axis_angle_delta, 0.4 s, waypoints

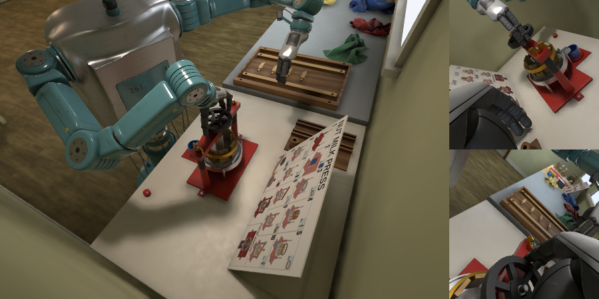R 449 54 1003, 0 0 -100, -31 95 0, 96, tips 15 -10 123, 21 103 125, 4 103 125. L 453 362 998, 0 1 -100, -34 94 0, 39, tips 15 -20 124, 21 -74 125, 4 -74 125. Base. Camera 857 -245 1482, -50 39 -78, 67 74 -6

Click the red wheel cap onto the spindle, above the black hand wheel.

right position: 0.0 0.0 0.2; gripper: 9.6; thumb: 0.0 -0.3 0.0; index: 0.0 0.2 0.0; middle: 0.0 0.3 0.0
left position: 0.0 0.0 0.2; gripper: 3.9; thumb: 0.0 0.0 0.0; middle: 0.0 0.0 0.0
base: 0.0 0.0 0.0
